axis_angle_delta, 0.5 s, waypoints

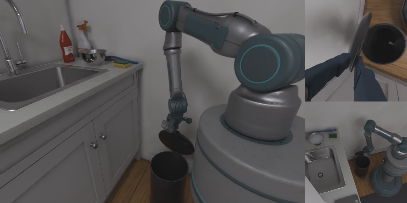R 440 -176 601, 30 -35 -89, -26 87 -42, 14. Camera -36 451 1163, 65 -62 -43, -69 -73 1

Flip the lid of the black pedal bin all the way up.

position: 2.3 -7.7 1.6; rotation: 0.96 -0.28 0.02 0.8
